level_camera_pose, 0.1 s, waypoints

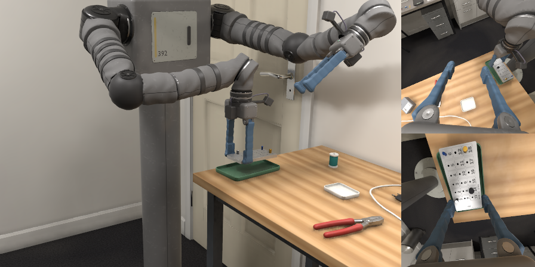R 114 463 1354, -1 100 -3, 55 -2 -83, 69. L 271 229 1226, -72 66 -20, -5 24 97, 70. Camera 522, 0 28 96, 100 0 0
R529616588499600497555498417069 L568557556428566480495524597070

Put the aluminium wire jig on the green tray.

R529618589498600497557499418059 L568557556428567480495524597070
